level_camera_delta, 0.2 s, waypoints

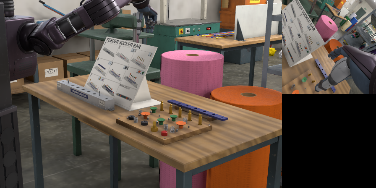R 14 196 1593, 0 100 0, 48 0 88, 78, tips 13 -6 104, 20 83 105, 5 85 105, -8 34 57, -18 33 51. Base. Camera 550, 0 27 96, 100 0 0

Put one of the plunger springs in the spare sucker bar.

R497531488500504500478t500513500i500488500m500488500r500501499l500500499 B500500500
